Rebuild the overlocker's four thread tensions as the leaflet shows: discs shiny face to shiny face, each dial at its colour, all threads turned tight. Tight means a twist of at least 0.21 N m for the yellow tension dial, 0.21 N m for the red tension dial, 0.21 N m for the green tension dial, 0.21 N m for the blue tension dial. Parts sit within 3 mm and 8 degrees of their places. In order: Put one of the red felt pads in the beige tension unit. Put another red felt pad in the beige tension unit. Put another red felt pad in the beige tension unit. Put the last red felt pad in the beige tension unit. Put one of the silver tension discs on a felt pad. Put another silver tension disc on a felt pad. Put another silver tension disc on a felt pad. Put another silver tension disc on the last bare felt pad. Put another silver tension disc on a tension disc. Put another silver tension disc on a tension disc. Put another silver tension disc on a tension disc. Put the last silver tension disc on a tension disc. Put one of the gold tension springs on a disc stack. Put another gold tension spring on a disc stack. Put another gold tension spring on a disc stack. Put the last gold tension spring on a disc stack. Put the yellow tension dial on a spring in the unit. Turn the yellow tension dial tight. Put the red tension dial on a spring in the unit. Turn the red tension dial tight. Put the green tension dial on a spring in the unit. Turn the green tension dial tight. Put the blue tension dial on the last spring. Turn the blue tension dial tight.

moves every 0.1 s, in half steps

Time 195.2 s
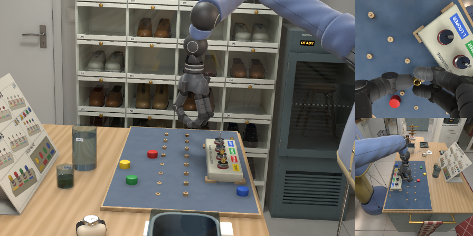C516 R519624652499600500575501434000t500488658i515509660m485509660e570507742

R580490434
R573494438
R565500447499500498500
R545504461
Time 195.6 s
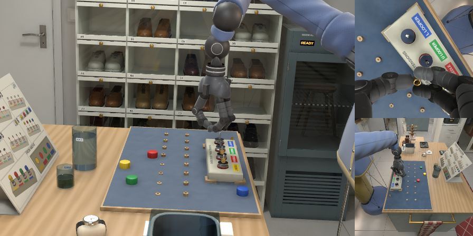C516 R535623640499600500575501434000t500488658i515509660m485509660e566503736

R526506475
R513504488
hold
hold
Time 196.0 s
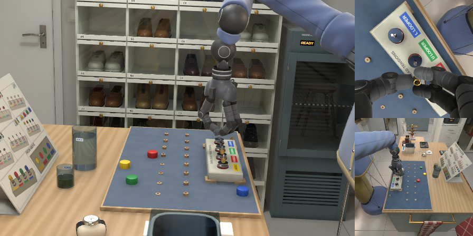C516 R538625637500600500575500434000t500488658i515509660m485509660e564504735

hold
R508500506
R512506513e516504518
R513510515e514508519
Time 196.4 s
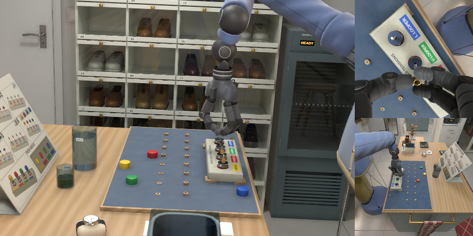C516 R539626638500600500575500434000t500488658i515509660m485509660e566504736

R510512512
R506514507
R505512503
R504508499
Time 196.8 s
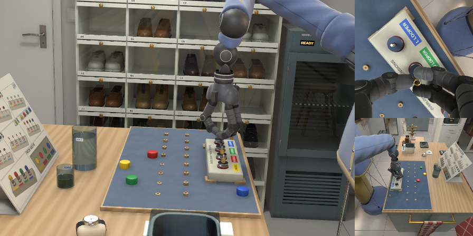C516 R540629640500600500575500434000t500488658i515509660m485509660e566506738

R501504498
R501504498
R501504498
R501504498
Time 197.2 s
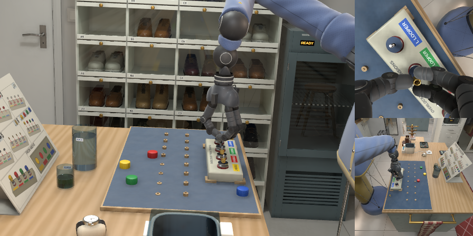C516 R540630640500600500575500434000t500488658i515509660m485509660e565507738

R501502498
hold
hold
R503502497
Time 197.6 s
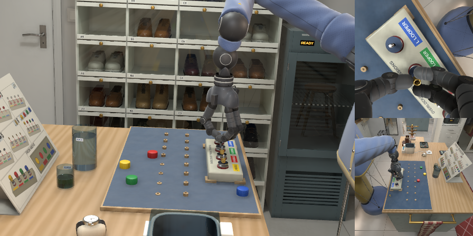C516 R540631640500600500575500434000t500488658i515509660m485509660e565507738

R503506497
R502512499
R502514499
R501512498
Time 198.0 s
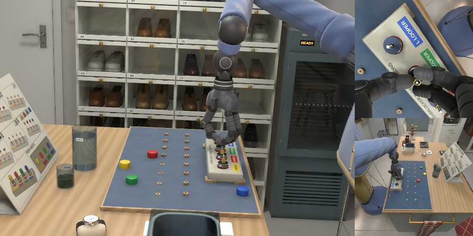C516 R541634641500600500575500434000t500488658i515509660m485509660e564509738

R501510498
R503508497t500499500i500501500m500502500
R503504497t500495500i500506500m500506500
Rt500493501i500509500m500509500
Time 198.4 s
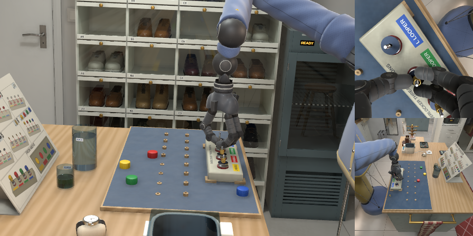C516 R541636640500600500575500434004t500485658i515512660m485512660e563511738

Rt500494500i500509500m500509500
Rt500496500m500505500
Ri500502500
R501496498
